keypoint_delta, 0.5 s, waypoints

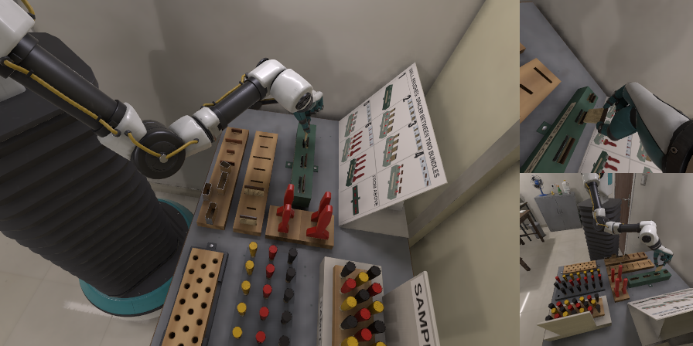R 158 588 604, 37 93 -6, 16 0 99, 17, tips 15 25 124, 16 69 125, 7 45 63, -11 43 56, -22 42 51. Base. Camera 704, 2 81 58, 100 -3 0

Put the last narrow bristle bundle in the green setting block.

R497523500509498515503498485t502522494i503478493m500499500r500500500l501499501 B500500500
